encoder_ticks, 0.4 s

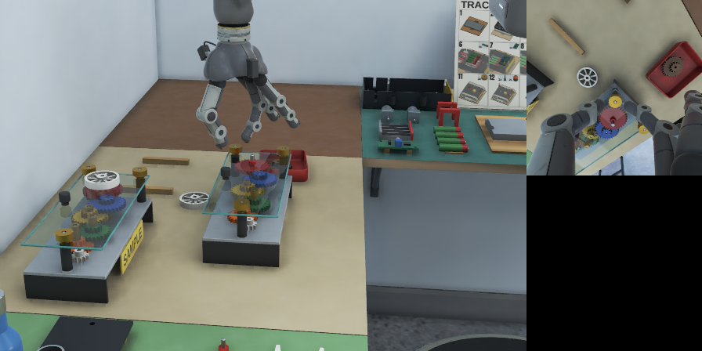R joints -38 62 -39 96 42 51 93, 623 88 132, 0 0 -100, -71 -70 0, 32, tips 0 -29 176, 30 117 163, 0 27 178, -30 119 162. Torso joints 900. Base. Camera 400 1452 603, 11 -92 -37, -99 -13 1
1617,2758,1599,3137,2524,2623,3105,32,0,-29,176,30,117,163,0,27,178,-30,119,162,900,0,0,2048

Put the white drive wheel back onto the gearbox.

1697,2809,1695,2960,2372,2642,2806,70,0,-48,176,30,124,158,0,46,178,-30,126,157,900,0,0,2048
